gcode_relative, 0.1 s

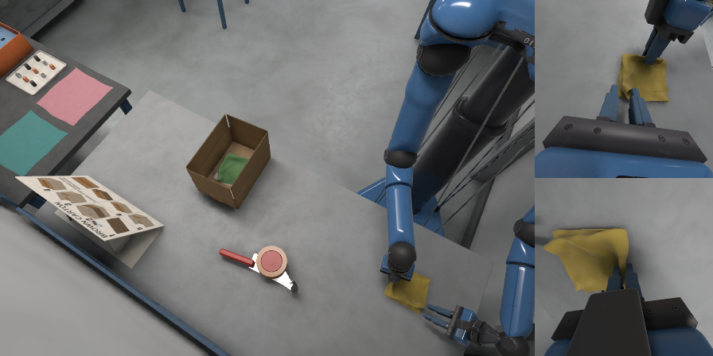R 465 -6 15, 2 20 -98, 14 -97 -19, 10. L 526 126 60, -3 -74 -67, -100 1 4, 22. Base. Camera 826 -233 1239, -35 -26 -90, -51 86 -5

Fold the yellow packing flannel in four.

T1 G91 G1 X-0.4 Y1.5 Z-0.1 A-0.3 B0.0 C0.1 S5.3
